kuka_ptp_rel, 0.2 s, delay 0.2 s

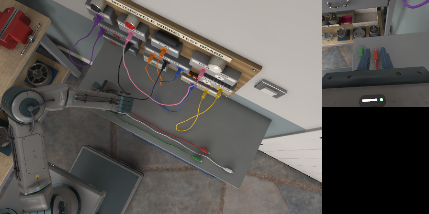R joints -34 58 -52 116 91 89 -159, 514 114 61, 3 73 -68, 100 -3 1, 23. Torso joints 615. Base. Camera 398 -256 1335, 14 7 -99, 45 -89 0

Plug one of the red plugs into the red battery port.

; hold
